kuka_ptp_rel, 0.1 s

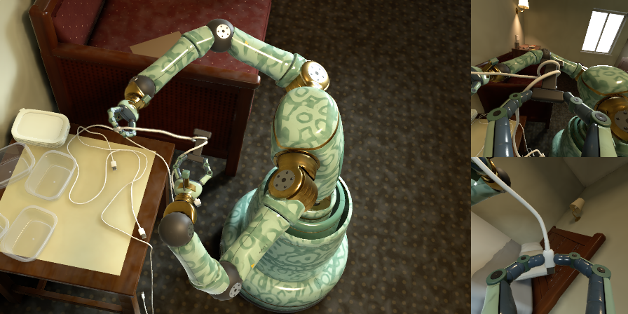R joints 129 10 -113 73 -111 -42 -86, 521 167 451, 5 95 31, 69 -26 68, 8, tips 0 -10 85, 0 9 84. L joints 69 59 9 104 147 -89 69, 332 221 483, -2 -99 -12, -100 2 4, 32, tips 0 20 96, 0 -24 96. Torso joints 85. Camera 254 769 1447, 0 -51 -86, -98 -17 10

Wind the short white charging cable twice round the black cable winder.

R: PTP_REL {A1 0.54, A2 -3.71, A3 1.88, A4 -6.26, A5 -0.99, A6 -2.90, A7 -7.60}
R: GRIP(0.0)
L: PTP_REL {A1 -3.92, A2 0.01, A3 2.21, A4 1.72, A5 -2.13, A6 -0.19, A7 -1.14}
L: GRIP(17.1)
